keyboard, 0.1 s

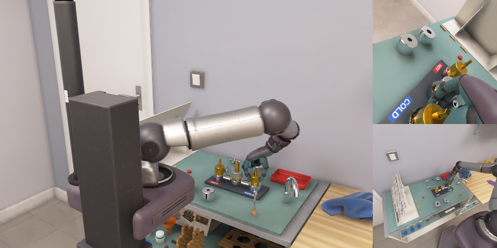R 271 638 1245, 1 100 -1, -92 1 39, 34, tips 15 23 124, 24 71 125, 6 72 124, -10 41 58, -21 40 52. Base. Camera 724, 0 32 95, 100 1 0

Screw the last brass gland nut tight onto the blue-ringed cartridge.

> e11 x15 thumb 0 1 -1 ring 0 1 -1
